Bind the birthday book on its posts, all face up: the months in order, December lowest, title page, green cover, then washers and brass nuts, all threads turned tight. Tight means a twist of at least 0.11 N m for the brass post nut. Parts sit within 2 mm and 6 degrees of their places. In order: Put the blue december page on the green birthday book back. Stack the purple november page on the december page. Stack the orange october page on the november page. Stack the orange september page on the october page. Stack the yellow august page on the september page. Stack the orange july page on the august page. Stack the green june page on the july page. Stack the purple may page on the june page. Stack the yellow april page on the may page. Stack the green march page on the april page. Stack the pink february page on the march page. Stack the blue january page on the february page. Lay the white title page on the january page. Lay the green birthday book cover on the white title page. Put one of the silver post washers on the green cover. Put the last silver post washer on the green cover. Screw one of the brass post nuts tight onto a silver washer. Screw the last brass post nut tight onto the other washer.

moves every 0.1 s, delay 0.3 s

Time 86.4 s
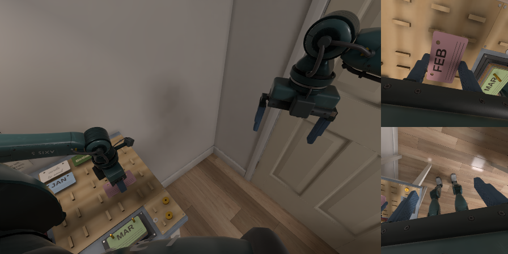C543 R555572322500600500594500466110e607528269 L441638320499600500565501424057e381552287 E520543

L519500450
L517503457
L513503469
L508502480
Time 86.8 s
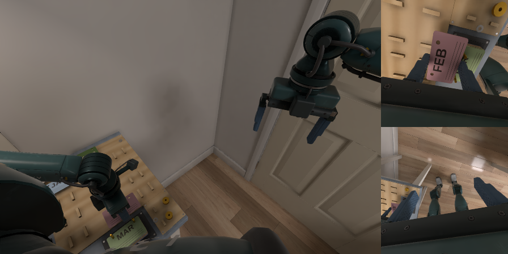C543 R555572322500600500594500466110e607527269 L449637298500600500565500424057e381553286 E520543

L503501491e502502502
L501500496
hold
hold
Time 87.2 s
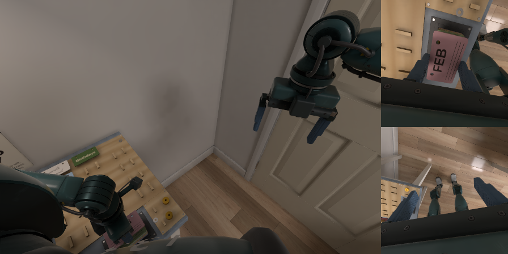C543 R555572322500600500594500466110e607527269 L453637288500600500565500424057e382558286 E520543

L500505501
L500510501
L500512500
L499510499
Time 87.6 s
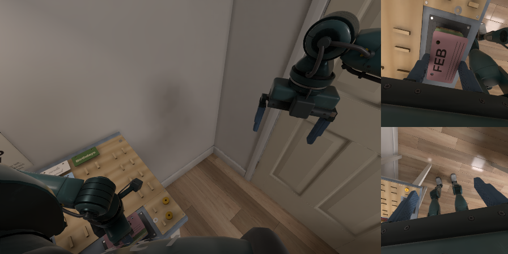C543 R555572322500600500594500466110e607528269 L453638288500600500565500424057e382558286 E520543

L499506499
L500502500
hold
hold
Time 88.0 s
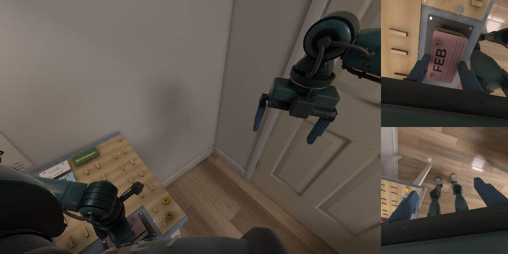C543 R555572322500600500594500466110e607528269 L453642288500600500565500424057e383560286 E520543

L500506501
L500511500
L500509500
L500504500
hold
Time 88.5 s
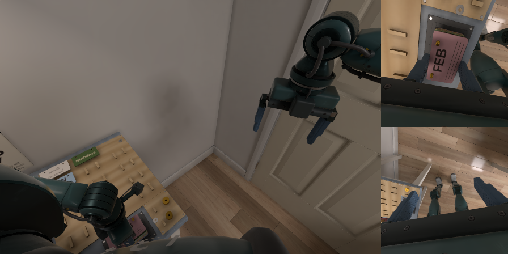C543 R555572322500600500594500466110e607528269 L453644288500600500565500424057e384562286 E520543

hold
L500500500500500500510
L500500500500500500508
hold
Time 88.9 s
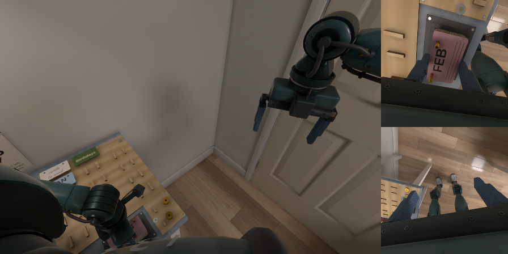C543 R555572322500600500594500466110e607528269 L453645288500600500565500424057e384562286 E520543

hold
L499495500
L499486500
L491480506
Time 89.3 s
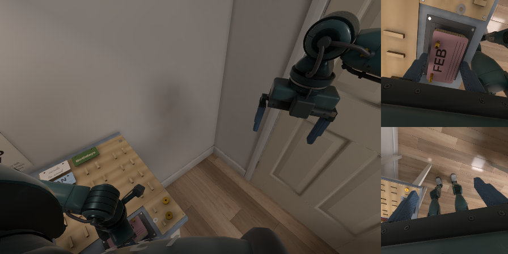C543 R555572322500600500594500466110e607528269 L453645288500600500565500424065e384562286 E520543

L477478514
L464484521
L457493524
L454500526
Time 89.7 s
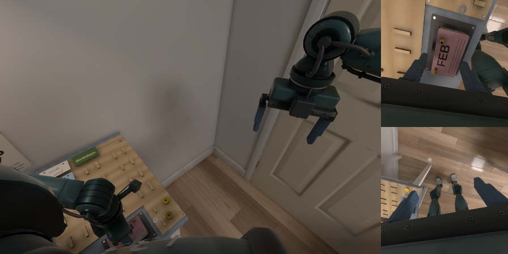C543 R555572322500600500594500466110e607528269 L449638291500600500565500424065e380553285 E520543

L453503527
L454505527
L454505527
L453505527
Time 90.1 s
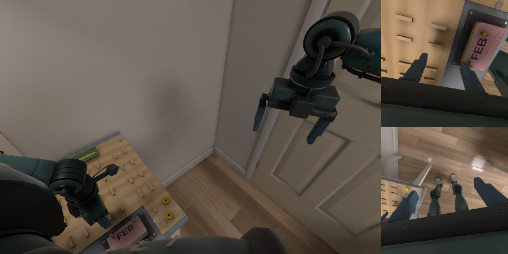C543 R555572322500600500594500466110e607528269 L430637301500600500565500424065e376535280 E520543

L453505526501500501500
L454505526
L454505526
L454505526
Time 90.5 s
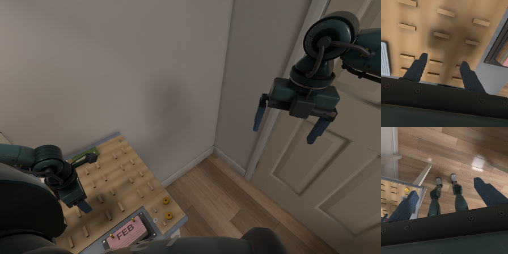C543 R555572322500600500594500466110e607528269 L410640313500600500565500424065e376528277 E520543

L455506526
L458505524
L462504522
L471503517
